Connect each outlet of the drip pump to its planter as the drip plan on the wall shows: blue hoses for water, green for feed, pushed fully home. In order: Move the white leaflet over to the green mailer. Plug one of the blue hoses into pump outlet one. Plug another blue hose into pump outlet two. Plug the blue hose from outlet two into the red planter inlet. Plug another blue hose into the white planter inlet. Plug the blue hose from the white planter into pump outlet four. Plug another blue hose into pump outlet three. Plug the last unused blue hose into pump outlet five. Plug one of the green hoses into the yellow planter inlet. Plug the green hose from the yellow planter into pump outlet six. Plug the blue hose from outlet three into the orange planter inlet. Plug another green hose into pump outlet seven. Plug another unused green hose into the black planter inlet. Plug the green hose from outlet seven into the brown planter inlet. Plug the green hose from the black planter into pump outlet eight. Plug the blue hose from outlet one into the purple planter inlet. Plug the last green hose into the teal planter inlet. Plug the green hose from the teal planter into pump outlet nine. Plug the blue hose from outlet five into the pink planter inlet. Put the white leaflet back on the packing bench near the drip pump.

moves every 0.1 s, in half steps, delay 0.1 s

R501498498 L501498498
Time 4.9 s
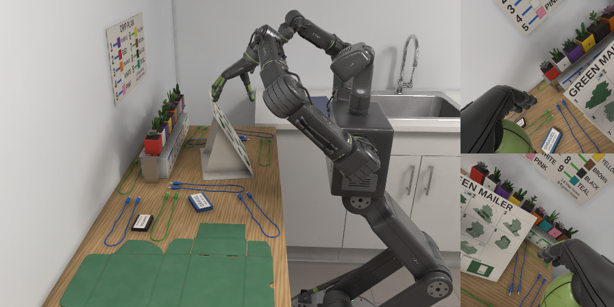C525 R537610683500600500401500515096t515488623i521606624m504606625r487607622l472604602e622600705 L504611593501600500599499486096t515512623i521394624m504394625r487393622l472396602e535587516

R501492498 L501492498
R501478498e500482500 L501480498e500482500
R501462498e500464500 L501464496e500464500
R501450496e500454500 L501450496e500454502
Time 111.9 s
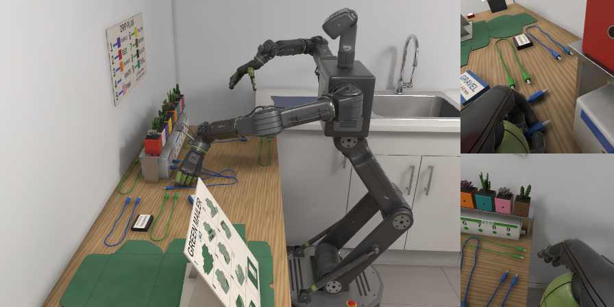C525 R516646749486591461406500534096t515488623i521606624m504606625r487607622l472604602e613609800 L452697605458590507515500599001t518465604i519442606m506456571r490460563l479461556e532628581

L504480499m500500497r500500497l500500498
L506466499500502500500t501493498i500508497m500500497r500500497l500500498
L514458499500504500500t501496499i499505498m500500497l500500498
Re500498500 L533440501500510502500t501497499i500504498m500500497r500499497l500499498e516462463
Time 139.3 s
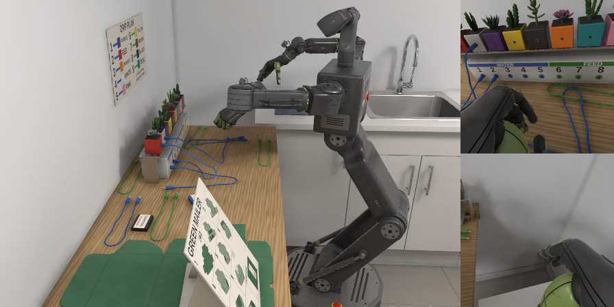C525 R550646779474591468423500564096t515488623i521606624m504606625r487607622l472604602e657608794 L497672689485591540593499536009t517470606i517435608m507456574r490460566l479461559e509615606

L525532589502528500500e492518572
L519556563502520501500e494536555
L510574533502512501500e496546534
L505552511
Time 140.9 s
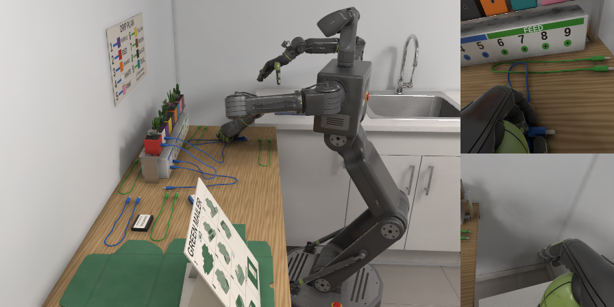C525 R550646779473591468423500564096t515488623i521606624m504606625r487607622l472604602e657608794 L499697708490590542597500525011t517472606i518434608m507456574r490460566l479461559e508629625

hold
hold
Lt500496501i500505501
hold
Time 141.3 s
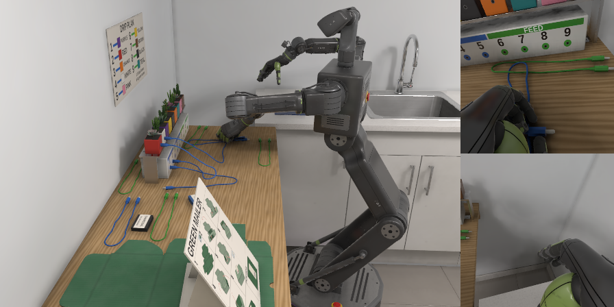C525 R550646779473591468423500564096t515488623i521606624m504606625r487607622l472604602e657608794 L499697708490590542597500525011t518471606i518435608m507456574r490460566l479461559e508629625

hold
Lt500497500i501505500
Li501505500
Li501505500
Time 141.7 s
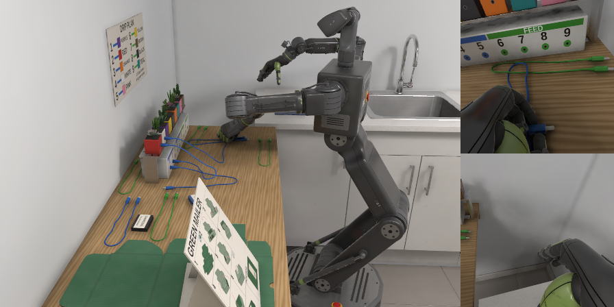C525 R550646779473591468423500564096t515488623i521606624m504606625r487607622l472604602e657608794 L499697708490590542597500525004t518467606i519441608m507456574r490460566l479461559e508629625

Lt499500499i500502499
Lt500495498i501506497m500500498r500499498l500500498
Lt500490496i501510495m500500497r500500497
L503504495t501489496i502510495m500500497l501500497
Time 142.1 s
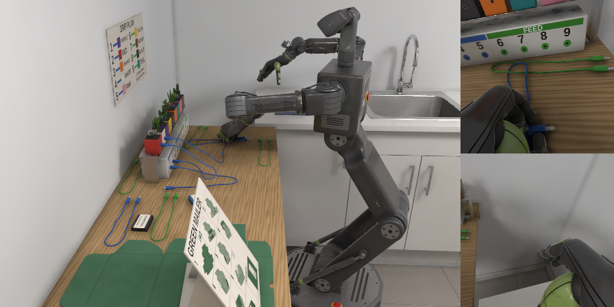C525 R550646779473591468423500564096t515488623i521606624m504606625r487607622l472604602e657608794 L499697709490590542597499525002t518467606i519443607m507456572r490460564l479461558e508629625

L501502496i502510495m500500497r500500497
L501490496t500490495m500500497r500500497l501499498
L501476494500498500500m500500497l500500498
L499462486500494500500t500491496i501508496m500500497r500500497l500500498
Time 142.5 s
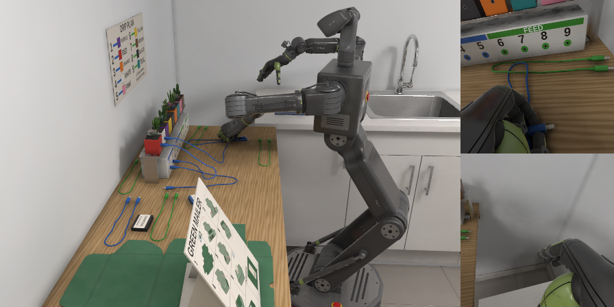C525 R550646779474591468423500564096t515488623i521606624m504606625r487607622l472604602e657608794 L499695708490590541597499525001t518466606i519443607m507456568r491460561l479460555e508628625

L498456472500488500500t500495498i501505498m500500497l500500498
L489452445502476500500t500496498i501504498m500500497r499499497l500499498e498470472
L478452423502462500500m500500497l500499498
L464468416503454495500i501506497
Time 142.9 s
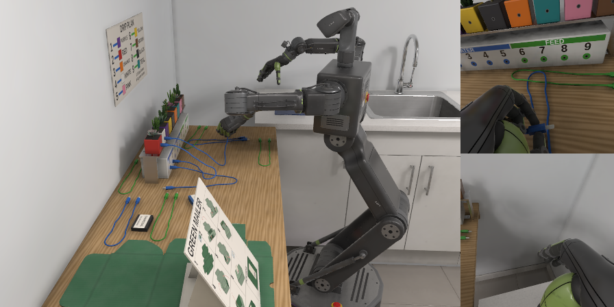C525 R550646779473591468423500564096t515488623i521606624m504606625r487607622l472604602e657609794 L495684695481590539589498546002t518466606i519443608m507456564r490459557l479459552e508623618

L455484420506452492500t500494497i501507496m500499498r500499499l500499499
L449500423508450492500t500493497i501508496e504506456
L450506427509450494500t500496498i501505498r500499499l500499499e504504466
L448506428509450494500r500499499e506508464
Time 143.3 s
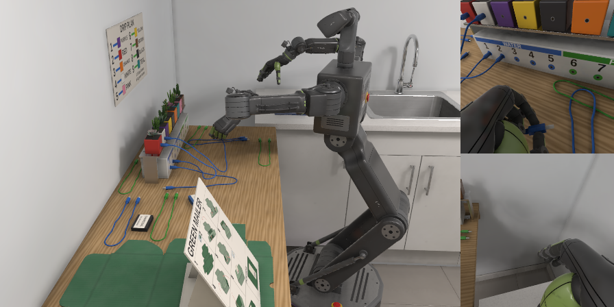C525 R550646779473591468423500564096t515488623i521606624m504606625r487607622l472604602e657608794 L485684681474589537569491572002t518466606i518443608m507455563r490459557l478458551e509623608

L448506428510450491500e506508466
L448504428510450491500r500499499
L449508430508452492500
L444512445505458495500
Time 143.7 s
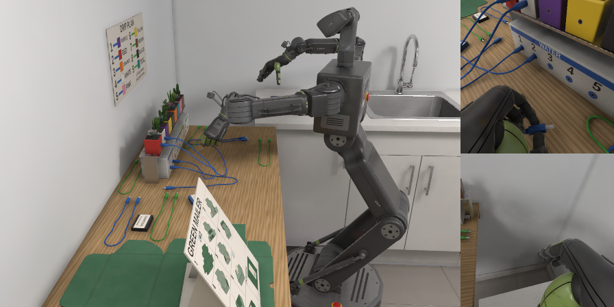C525 R550646779473591468423500564096t515488623i521606624m504606625r487607622l472604602e657609794 L473686666466589532538482591002t518466606i519443608m507455562r490458556l478458551e510626601

L439518465503466497500
L438522488502474500500
L444520499502482500500i501506497e494510534
L467512501500492500500t500494497i501507496e497502521
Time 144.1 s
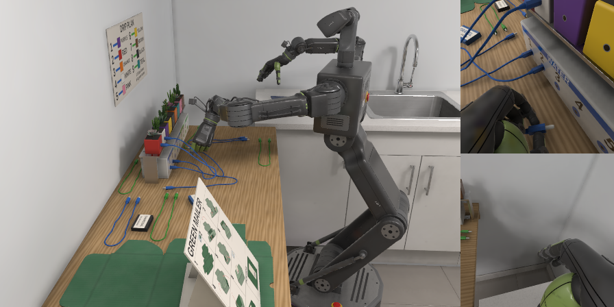C525 R550646779473591468423500564096t515488623i521606624m504606625r487607622l472604602e657608794 L459691662462589526518479596002t518466606i519443608m507455562r490457556l478458551e509628605

Lt500493497i501508496
Lt500494497i501507496
Lt500496498i501505497
hold
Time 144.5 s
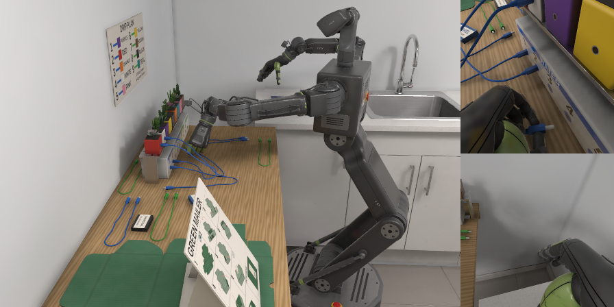C525 R550646779473591468423500564096t515488623i521606624m504606625r487607622l472604602e658609794 L458692662462589525517480596002t518466606i518443608m507455562r490457556l478458551e509628606

hold
L500498500
hold
hold
hold
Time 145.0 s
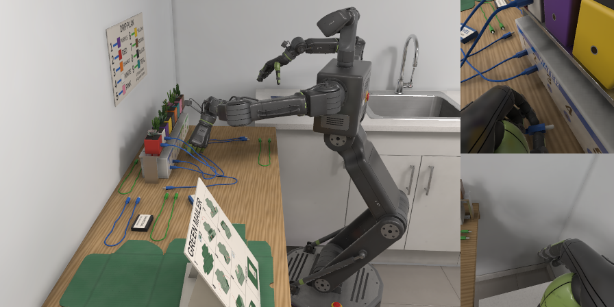C525 R550646779474591468423500564096t515488623i521606624m504606625r487607622l472604602e657608794 L458692662462589525517480596002t518466606i518443608m507455562r490457556l478458551e509628606

L494498499502488500500
L488498503501476498500
L487498505499472496500
L486498503499474496500
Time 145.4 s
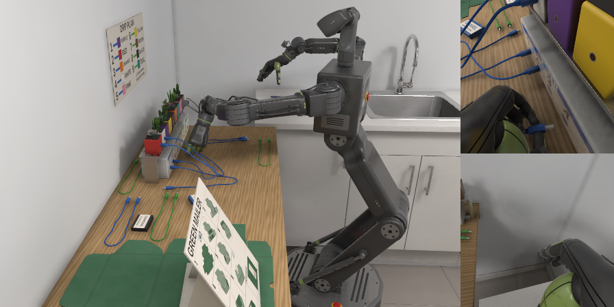C525 R550646779473591468423500564096t515488623i521606624m504606625r487607622l472604602e657608794 L456692662460589520503480598002t518466606i518443608m507455562r490457556l478458551e508629612

L486498503500474498500
L486496501501474498500
L488496501501484498500
L491498498
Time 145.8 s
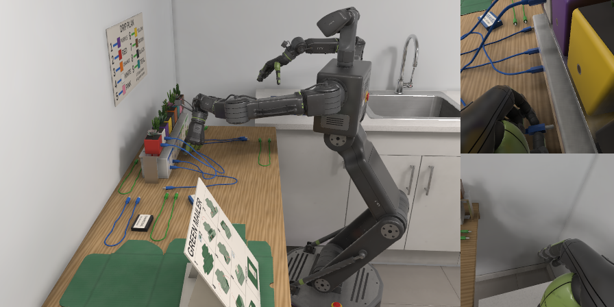C525 R550646779473591468423500564096t515488623i521606624m504606625r487607622l472604602e658609794 L452691663459590513486480597002t518466606i518443608m507455562r490457556l478458551e508630619

L496492499
L498488500
L498496499t500494497i501507497
L495508497t501493497
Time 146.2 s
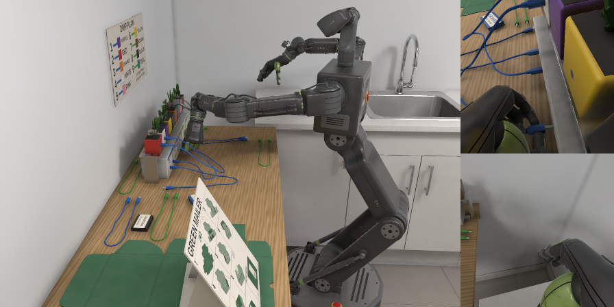C525 R550646779473591468423500564096t515488623i521606624m504606625r487607622l472604602e658608794 L452691663459590513486480597002t517466606i518443607m507455562r490457556l478458551e508630620

L493504497t501492496i502509496
L494496499500498500500t502491496i502510495
Lt502491496
Lt503490496i502511494
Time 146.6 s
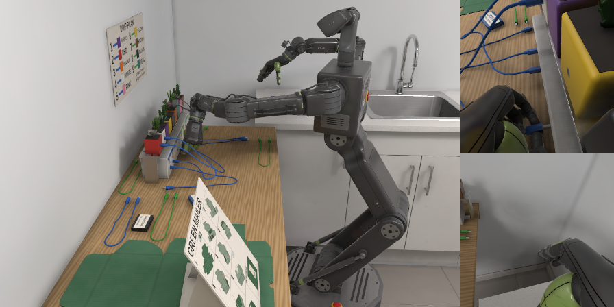C525 R550646779473591468423500564096t515488623i521606624m504606625r487607622l472604602e657608794 L451691663459590512485480597001t516465605i519443608m507455562r490457556l478458551e508631621

hold
hold
hold
hold
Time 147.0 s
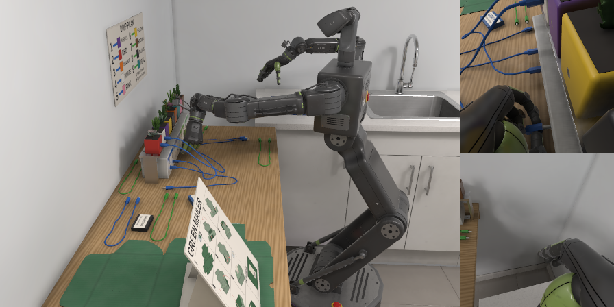C525 R550646779473591468423500564096t515488623i521606624m504606625r487607622l472604602e657608794 L451691663459590512485480597000t516464605i521443608m507455562r490457556l478458551e508631621

hold
L507498496500502500500
L517496494
L517498494t502493497i499509495e501510487
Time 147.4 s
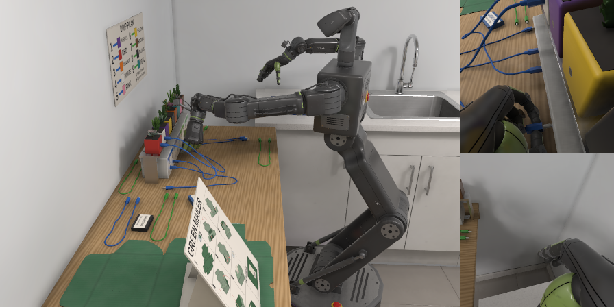C525 R550646779474591468423500564096t515488623i521606624m504606625r487607622l472604602e657608794 L453691663459590513486480597000t517463605i521445608m507455562r490457556l478458551e508630619

Lt501496499i498506497
L503498497t501497499i499505498
hold
Li501505497
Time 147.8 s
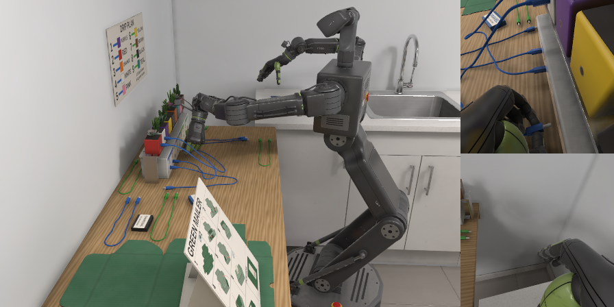C525 R550646779473591468423500564096t515488623i521606624m504606625r487607622l472604602e658609794 L454691663459590513486480597001t517465606i518444609m507455562r490457556l478458551e508632619

hold
L498496499501506504500
L494490501500518510500
L492490500500520510500
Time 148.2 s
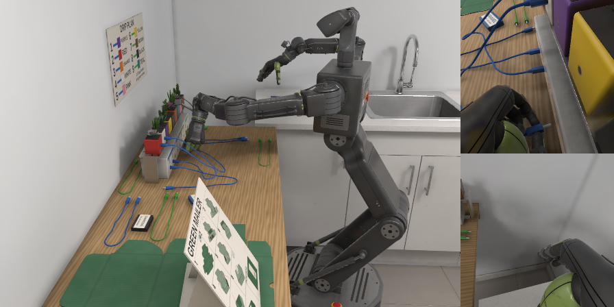C525 R550646779474591468423500564096t515488623i521606624m504606625r487607622l472604602e658609794 L453690664457589515492479598001t517465606i518443609m507455562r490457556l478458551e508631617

L489494498
L491500496
L495508497
L497506497t501494498i501507496
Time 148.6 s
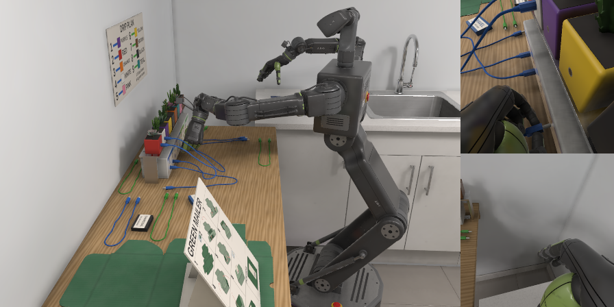C525 R550646779473591468423500564096t515488623i521606624m504606625r487607622l472604602e657609794 L451690664456588518497479598001t516465606i518443609m507455562r490457556l478458551e508631616

L498492499t502493497i502508495
L496488501t502492497i502509495
L494496499t502491496i502510494
L491502498500498502500t503490496i502511494
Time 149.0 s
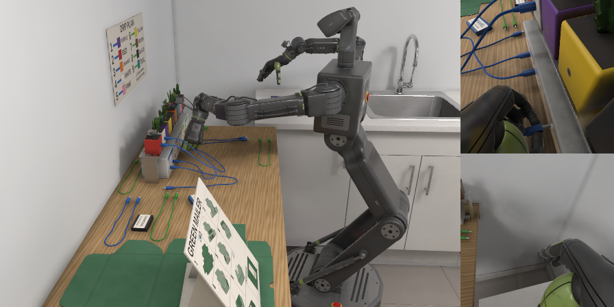C525 R550646779473591468423500564096t515488623i521606624m504606625r487607622l472604602e657608794 L451690664456588517497479598001t516465606i519443608m507455562r490457556l478458551e508631616

Lt503489495i502512493
hold
hold
hold
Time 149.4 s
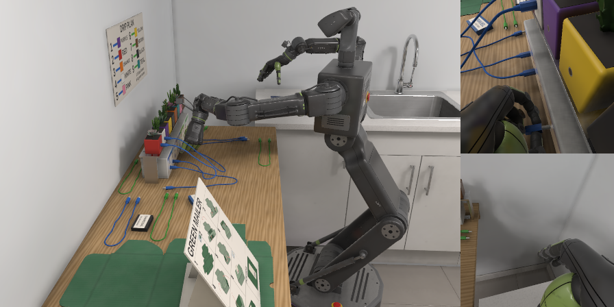C525 R550646779473591468423500564096t515488623i521606624m504606625r487607622l472604602e657608794 L451690664455588517496479598000t515464605i522443608m507455562r490457556l478458551e508632617

hold
hold
L506496499
L516496498502502500500
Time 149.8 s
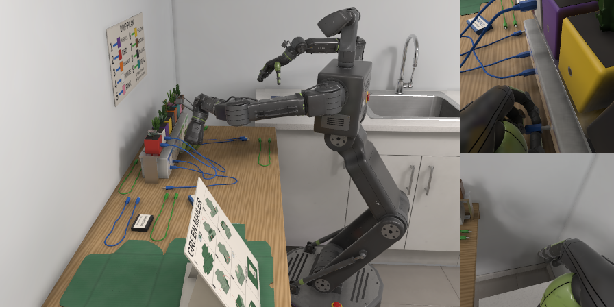C525 R550646779473591468423500564096t515488623i521606624m504606625r487607622l472604602e657608794 L451690664455588517497479598000t515464605i522443608m507455562r490457556l478458551e508632616

L516500496
Lt503494497i498509495
Lt503496499i498506497
hold
